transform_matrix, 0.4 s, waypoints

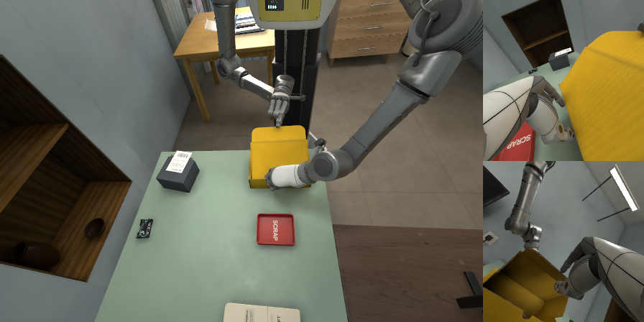R 433 40 159, 88 1 -47, 47 12 88, 11, tips 15 31 134, 16 69 135, 7 47 82, -11 44 71. L 602 85 61, -23 -16 -96, -31 95 -8, 31, tips 13 -18 134, 17 -83 136, 7 -47 80, -11 -44 71. Base. Camera 988 182 715, -53 -31 -79, -33 93 -14
right matrix: -0.068 0.469 0.881 0.433 0.993 0.118 0.014 0.040 -0.097 0.875 -0.473 0.159; gripper: 0.011; thumb: 0.015 0.031 0.134; index: 0.016 0.069 0.135; middle: 0.007 0.047 0.082; ring: -0.011 0.044 0.071
left matrix: -0.924 -0.309 -0.226 0.602 -0.278 0.947 -0.159 0.085 0.264 -0.084 -0.961 0.061; gripper: 0.031; thumb: 0.013 -0.018 0.134; index: 0.017 -0.083 0.136; middle: 0.007 -0.047 0.080; ring: -0.011 -0.044 0.071
base: 0.000 0.000 0.000

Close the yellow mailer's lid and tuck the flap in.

right matrix: -0.094 0.648 0.756 0.461 0.985 0.168 -0.022 0.049 -0.142 0.743 -0.654 0.197; gripper: 0.015; thumb: 0.015 0.029 0.134; index: 0.016 0.073 0.135; middle: 0.006 0.047 0.080
left matrix: -0.924 -0.309 -0.226 0.603 -0.277 0.947 -0.159 0.086 0.263 -0.085 -0.961 0.061; thumb: 0.013 -0.019 0.134; index: 0.016 -0.084 0.136; middle: 0.007 -0.047 0.079
